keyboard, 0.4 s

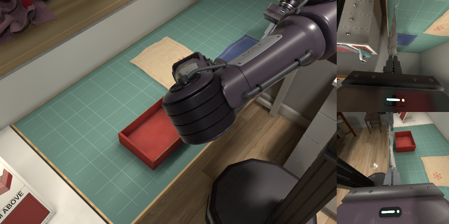R 358 728 886, -54 58 -60, -75 0 67, 3. L 205 724 717, 54 58 61, -75 0 67, 2. Base. Camera 979, 2 79 61, 100 -3 0

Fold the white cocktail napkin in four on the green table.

R> z3 L> x2
